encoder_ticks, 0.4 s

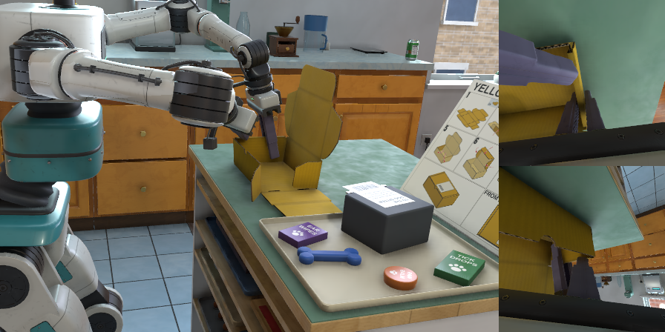R joints 89 40 -103 121 -141 30 -116, 474 50 83, 45 73 -51, -78 60 16, 0. L joints 104 18 -110 86 -90 71 -107, 555 68 29, 26 2 -97, -8 100 0, 13. Torso joints 336. Base. Camera 187 -1207 433, 22 92 -32, 97 -22 6
3064,2505,881,3430,441,2389,727,0,3229,2249,796,3021,1025,2851,826,13,336,0,0,2048

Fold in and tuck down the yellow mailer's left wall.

3104,2480,864,3421,509,2419,714,0,3230,2249,796,3022,1024,2851,827,7,335,0,0,2048
